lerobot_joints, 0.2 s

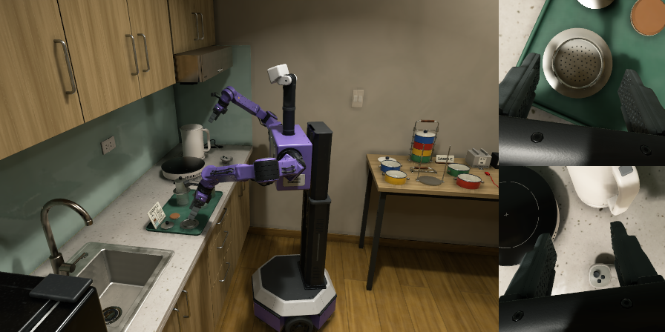R joints 163 92 54 112 36 122 -4, 460 -495 1134, 53 -22 -82, -38 -92 0, 55. L joints 131 58 40 120 56 63 50, 538 265 897, 49 2 -87, 4 -100 0, 79. Torso joints 683. Base. Camera 325 1631 1705, -4 -92 -39, -100 5 -2
{"right_j1.pos": 162.7, "right_j2.pos": 91.7, "right_j3.pos": 54.1, "right_j4.pos": 111.6, "right_j5.pos": 36.4, "right_j6.pos": 121.5, "right_j7.pos": -4.1, "right_grip.pos": 59, "left_j1.pos": 131.2, "left_j2.pos": 58.5, "left_j3.pos": 40.2, "left_j4.pos": 119.8, "left_j5.pos": 55.7, "left_j6.pos": 63.2, "left_j7.pos": 49.5, "left_grip.pos": 84, "t1.pos": 683.0, "forward.pos": 0.0, "left.pos": 0.0, "turn_left.pos": 0.0}

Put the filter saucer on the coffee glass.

{"right_j1.pos": 162.7, "right_j2.pos": 91.9, "right_j3.pos": 54.0, "right_j4.pos": 111.8, "right_j5.pos": 36.3, "right_j6.pos": 121.4, "right_j7.pos": -4.0, "right_grip.pos": 59, "left_j1.pos": 125.2, "left_j2.pos": 55.9, "left_j3.pos": 40.5, "left_j4.pos": 115.8, "left_j5.pos": 53.7, "left_j6.pos": 58.5, "left_j7.pos": 52.8, "left_grip.pos": 84, "t1.pos": 684.3, "forward.pos": 0.0, "left.pos": 0.0, "turn_left.pos": 0.0}
